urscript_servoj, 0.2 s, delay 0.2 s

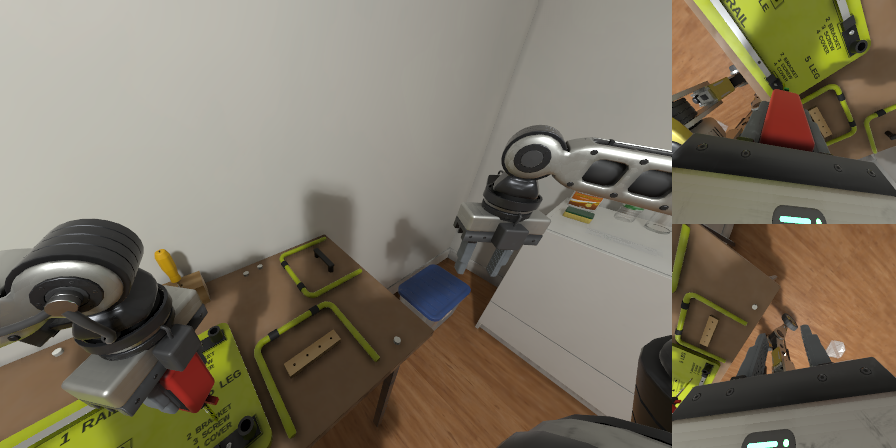R joints 66 101 -57 128 100 -95 59, 279 -400 266, 0 0 -100, -52 -85 0, 46. L joints 81 34 -79 125 -93 100 -35, 326 87 223, 1 1 -100, 82 -57 0, 42. Torso joints 467. Base. Head -26 34. Camera 120 -38 559, 75 -36 -55, -43 -90 0
servoj([1.1577, 1.7700, -0.9981, 2.2256, 1.7381, -1.6499, 1.0344]) # right
rq_move(148) # right
servoj([1.4200, 0.5848, -1.3739, 2.1770, -1.6182, 1.7410, -0.6046]) # left
rq_move(158) # left
set_torso([0.467])
set_base([0.000, 0.000, 0.0000])
set_head([-0.4451, 0.5862])

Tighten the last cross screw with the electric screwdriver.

servoj([1.1573, 1.7712, -0.9990, 2.2261, 1.7378, -1.6484, 1.0338]) # right
servoj([1.4343, 0.5796, -1.3686, 1.8114, -1.6515, 1.7230, -0.9661]) # left
rq_move(252) # left
set_base([0.000, 0.000, 0.0002])
